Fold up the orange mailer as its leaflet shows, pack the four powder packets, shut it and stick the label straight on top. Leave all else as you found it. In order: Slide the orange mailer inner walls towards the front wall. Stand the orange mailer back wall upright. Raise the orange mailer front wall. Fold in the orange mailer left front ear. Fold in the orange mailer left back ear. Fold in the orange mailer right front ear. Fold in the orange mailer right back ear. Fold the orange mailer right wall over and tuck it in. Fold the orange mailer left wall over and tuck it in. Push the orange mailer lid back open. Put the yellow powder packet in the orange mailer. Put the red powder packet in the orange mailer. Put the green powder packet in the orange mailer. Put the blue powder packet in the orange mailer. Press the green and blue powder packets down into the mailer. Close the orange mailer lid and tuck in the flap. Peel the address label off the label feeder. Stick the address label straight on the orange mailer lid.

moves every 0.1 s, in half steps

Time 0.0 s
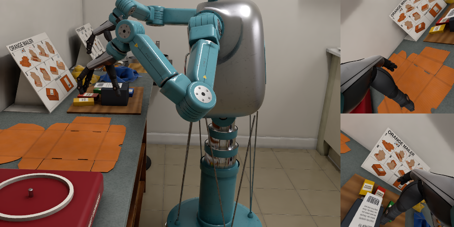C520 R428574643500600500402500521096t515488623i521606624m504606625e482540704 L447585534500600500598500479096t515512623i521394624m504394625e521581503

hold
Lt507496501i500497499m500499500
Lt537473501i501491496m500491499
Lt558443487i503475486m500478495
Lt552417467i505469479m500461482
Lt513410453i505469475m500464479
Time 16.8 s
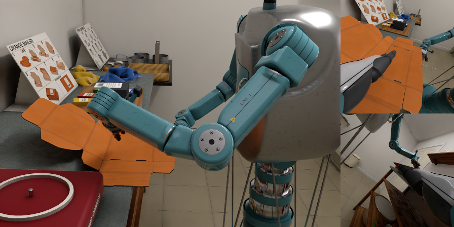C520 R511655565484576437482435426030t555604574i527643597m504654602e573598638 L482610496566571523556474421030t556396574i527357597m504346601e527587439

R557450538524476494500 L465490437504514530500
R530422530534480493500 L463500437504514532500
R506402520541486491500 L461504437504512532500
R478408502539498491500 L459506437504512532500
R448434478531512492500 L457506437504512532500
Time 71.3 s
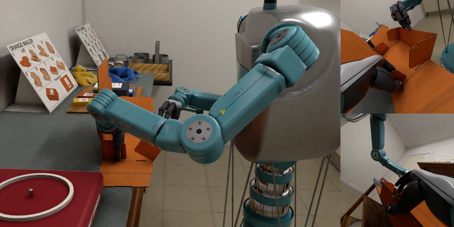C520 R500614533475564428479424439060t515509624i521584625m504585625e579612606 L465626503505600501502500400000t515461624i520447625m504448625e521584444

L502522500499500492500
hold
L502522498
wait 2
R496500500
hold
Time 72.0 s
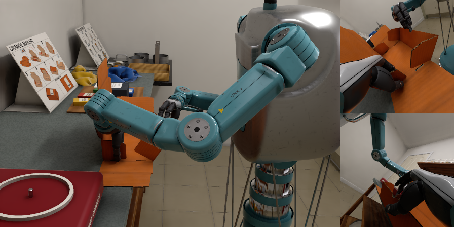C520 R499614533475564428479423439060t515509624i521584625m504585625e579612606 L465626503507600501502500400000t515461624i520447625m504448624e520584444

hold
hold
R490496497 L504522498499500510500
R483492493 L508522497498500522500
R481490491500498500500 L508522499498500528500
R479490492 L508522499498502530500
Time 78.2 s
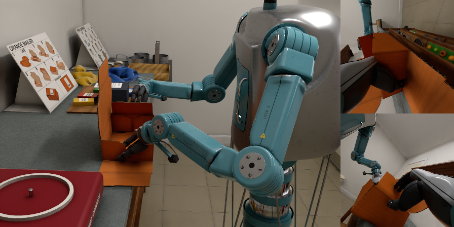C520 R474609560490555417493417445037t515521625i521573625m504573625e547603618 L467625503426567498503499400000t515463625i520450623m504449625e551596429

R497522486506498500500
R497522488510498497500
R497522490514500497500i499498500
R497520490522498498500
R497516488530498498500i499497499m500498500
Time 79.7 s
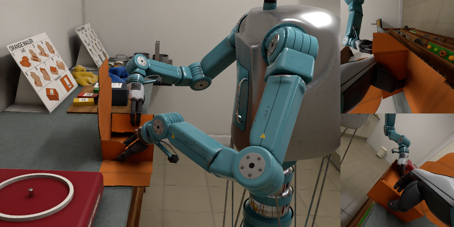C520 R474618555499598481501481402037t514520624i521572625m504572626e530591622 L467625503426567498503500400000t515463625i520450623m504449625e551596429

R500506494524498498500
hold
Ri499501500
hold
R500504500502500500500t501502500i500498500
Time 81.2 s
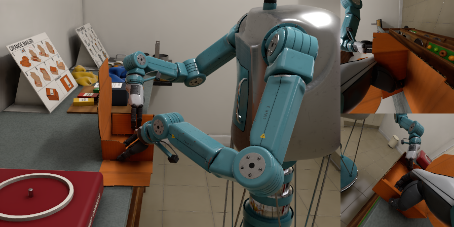C520 R475620556500600504503504400027t515527624i521568625m504569625e525587620 L467625503425567498503500400000t515463625i520450623m504449625e551596429

R498500506t501509498i500493498m500496499
R496498506500500500500i500493498m500496499
R496496506496500500500t501508499i499492498m500496499
R498496506494500500500t500508498i499492498m500496499
R498496506492500501500t500508498i499491498m500495499
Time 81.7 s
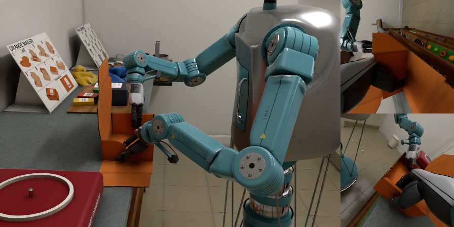C520 R475619557500600503503503400018t516533623i521566624m504566624e525587621 L467625503425567498502500400000t515463625i520450623m504449625e551596429

R498498506492500499500t501509498i500489498m500494499
R498498504492500499500t501510497i500489497m500494498
R496498504492502499500t501511497i500487497m501493498
R496498504492502501500t501513496i499486496m501492497
R498500504494500500500t501514496
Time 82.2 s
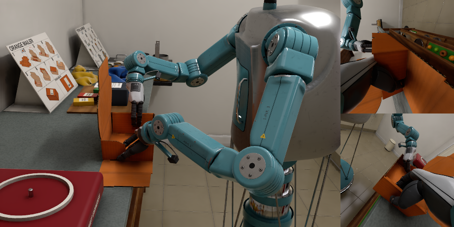C520 R475618557500600496502496400016t516534623i521565625m504565625e527588622 L467625503425566498502500400000t515463625i520450623m504449625e551596429

R498500502t501515495i499485495m500491497
Ri500484495
Rt502516494i500483494m500491497
Rt502517494m500491497
Rt502519493i499483493m500490496
hold
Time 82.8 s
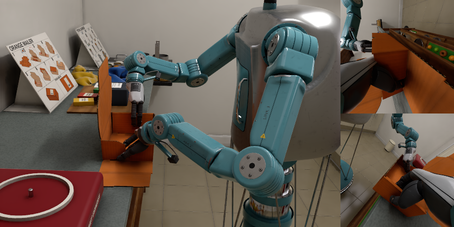C520 R475618557500600495503495400015t516534623i522564625m504565625e527588622 L467625503425566498502500400000t515463625i520450623m504449625e551596429

Rt502521492i498482493
hold
R498500504496502500500t502523491i499481493m501490496
R498500504488502499500
R496498506484504499500t503524490i500480492m501489495
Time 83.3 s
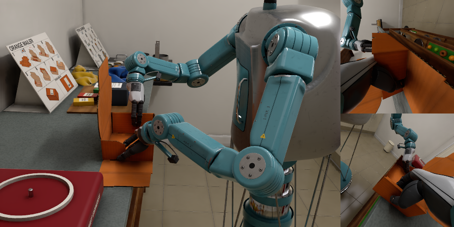C520 R475618558500600493502493400015t515534623i521563625m504564625e528589623 L467625503425566498502500400000t515463625i520450623m504449625e551596429

R496498506482504499500
R498498506480504500500t503526489i498477491m500486495
R498498504480502500500
R498500502484502501500
Rt504523490
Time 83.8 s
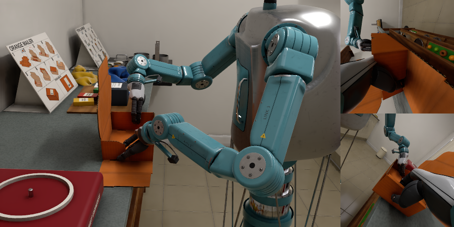C520 R475618558500597476499476403004t514539622i518557623m504558624e533592625 L467625503425566498502500400000t515463625i520450623m505449625e551596429

R498500498i502483493
hold
hold
R500504494512500499500
R499510492524498500500
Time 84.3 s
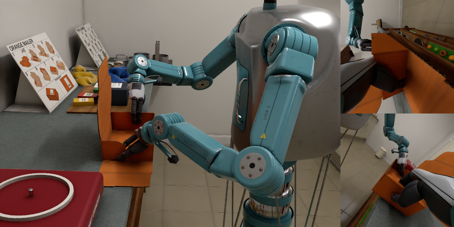C520 R474618558500598478499478402004t515539622i521557624m504559624e532591625 L467625503425566498502500400000t515463625i520450623m505449625e551596429

R499512490530496500500
R499512490532496500500
R499512488532496500500
R499514488532498500500
R499518490534498499500
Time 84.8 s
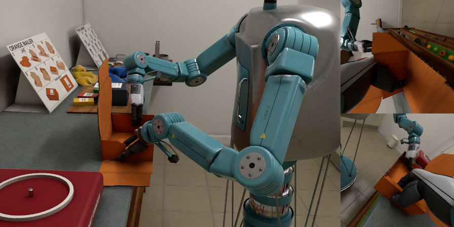C520 R474620558500600506502506400004t516537623i521555623m504556623e525587621 L467625503425566497503499400000t515463625i520450623m505449625e551596429

R499520490532498500500t503527487i499487494m500495498
R500520494520498500500
hold
hold
R498514500498500498500t502522491i500491496m500498499
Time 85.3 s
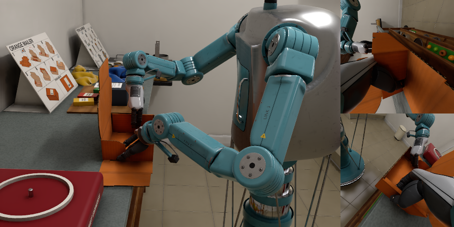C520 R475620557499598520503520402004t516535623i520554622m504555622e521585618 L467625503425566497503499400000t515463625i520450623m504449625e551596429

R498512500494500498500t501508498i500497499m500499500
R498508502492500499500t500499500i500501500m500501500
R498500502490500499500t500499500i500501500m500501500
R500472504484500497500t500499499i500502500m500502500
R501440508478500498500t500499499i500502500m500503500
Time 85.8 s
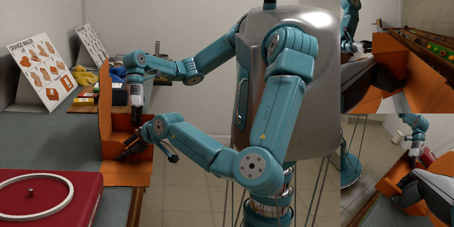C520 R475618557500599511503511401008t516533624i519556623m504556622e523586620 L467625503425566497503499400000t515463625i520450623m505449625e551596429

R499428518476500500500t500494500i500507501m500507501
R498436524480500500500t500492501i501513502m500511502
R498470526488500499500i502514502m500511502
R500504522i501507502m500507502
R499524514
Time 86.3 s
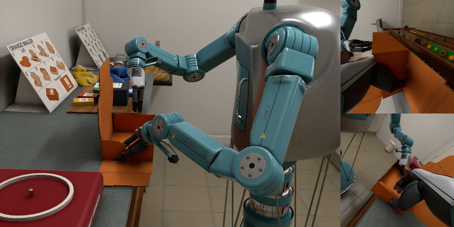C520 R475607562500600496503496400030t515525624i521571625m504569624e525584626 L467625503425566498503500400000t515463625i520450623m504449625e551596429

R498526504i500498500m500500501
R498524500
R500528500
R498528502
Rm500503502
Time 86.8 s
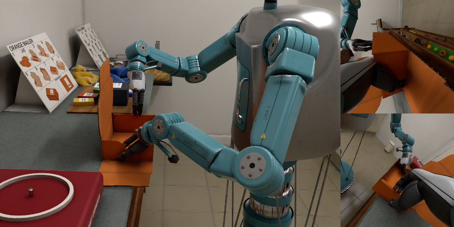C520 R475609562499600494503494400028t515525624i521568625m504567623e526585626 L467625503425566498503499400000t515463625i520450623m504449625e551596429

Ri500502501m499503503
Rm499504503
Ri500503501m499504504
Rm499505504
hold
Rm499505504
Ri501503501m499506505
hold
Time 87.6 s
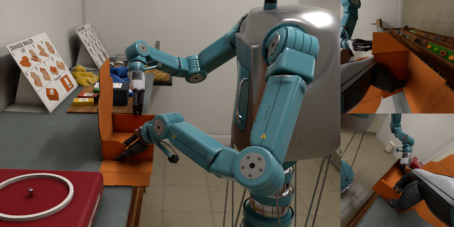C520 R475609563499600494504494400029t515525624i521569626m504568624e526585626 L467625503425566498503499400000t515463625i520450623m504449625e551596429

R498524502506502498500t500497500i501506500m499510505 L500518496t501491497i500501499m500501499
R498516502506506498500t500491500i500509499m499518504 L500514496t500497499i500501500
R500506502506508498500t500486500i500513499m499526503 L500510496t500501500i500499500m500499500
R500498500504510498500t500482500i499515500m499528503 L500506496t500502500i500499500m500499500
R502488494502510498500t500487500m500522499 L500500496t500502500i500497500m500498500
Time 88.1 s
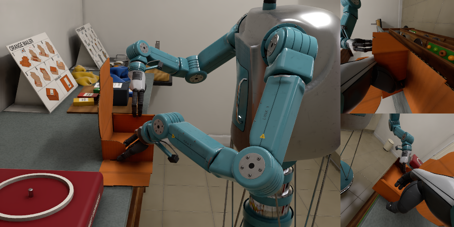C520 R475609563500600496499496400059t515512624i522583625m503590627e527585627 L467625503425567497503499400002t515466625i520449623m504448625e551596429

R502478496502512500500m501503498 L500496498t500502500i500497500m500497500
R500478494502512500500m501495498 L500488498502500500500t500505500i500493501m500492501
R494486476500516500500m500493499 L502456496509502485500t500509500i500487502m500486501
R489496457500524500500m500496500 L505426492518504471500t501513500i501482502m500486500
R486502447500526500500m500498500 L509412487523504460500t500516500i501480501m500483500
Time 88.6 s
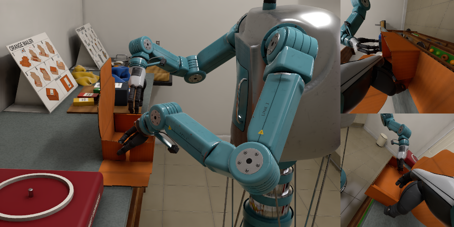C520 R474605558499600497484497401070t515504624i521589626m504590625e526585625 L468617502432574502502505400023t515474625i520436625m504435625e547591425

R486504447502526500500 L515416485527504460500t500518499i501480500m500484500
R484504449502526500500 L528440476537502465500t500512500m500484501e511470463
R486504449500528500500 L543470465546498472500m500490500
R486506449500526500500 L553492458552496476500
R488512451500524500500 L555500458553494480500
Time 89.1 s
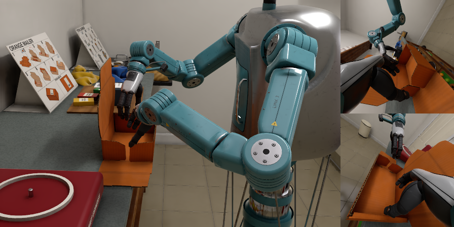C520 R470606544499600498460498408070t515504624i521589626m504589625e522588615 L478604496456584532506538408060t515491625i521416625m504416625e553583414

R489530465500518500500 L553502458553492480500
R494546480500510500500 L553504458553490482500
R497552492 L553508456555490482500
R500554498500502502500 L553516458553490484500
R500552500 L543546459552490496500
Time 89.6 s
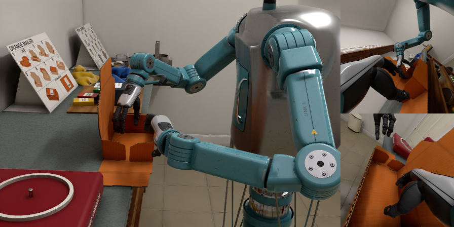C520 R469617539499600498452498412070t515504624i521589626m504589625e525592611 L493605486465567566522574437060t515491625i521416625m504416625e579588415

R500546502 L531578463549486506500
R500534500 L522600468543484515500
R500524500 L512604473537484517500
R500518500 L482578481527488516500
R500516500 L451546490517492509500
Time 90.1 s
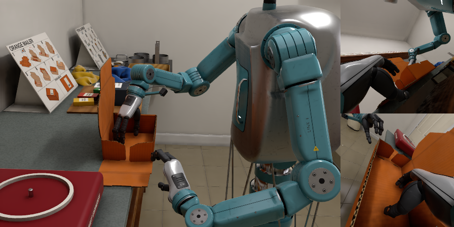C520 R469625539499600498452498412070t515504624i521589626m504589625e528594611 L496626478450534579518594471060t515491625i521416625m504416625e585605439

R500516500 L429516493508496503500e423512514
R500520502 L427496496e432502499
R500520502 L453470494
L481454493
Rt499503501 L498466494
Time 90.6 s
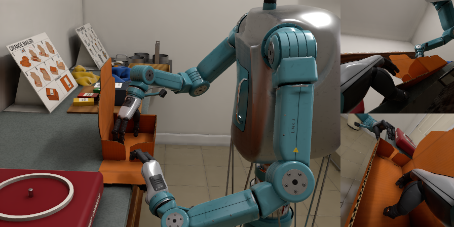C520 R468626538499600499452499412072t516502624i521589626m504589625e527594610 L482622476448531580517595474060t515491625i521416625m504416625e573606440

L500486498
Lt500500499
Rt499503501
Rt499504501
hold
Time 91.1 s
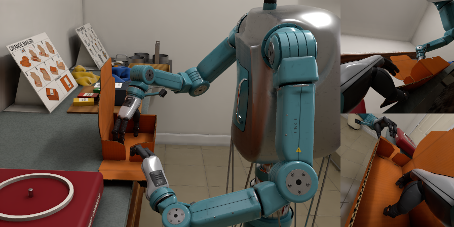C520 R468626538499600499452499412071t516503625i521589626m504590625e527594610 L483620476448531580517595474060t515491624i521416625m504416625e574606439

R502520504i500499500m500499500 L498502500
Rt500508500i500496500m500497500 L496502500
Rt500513500i500493500m500496500
Rt500515500i500493500m500495500
Rt500513500m500497500 Lt500500501
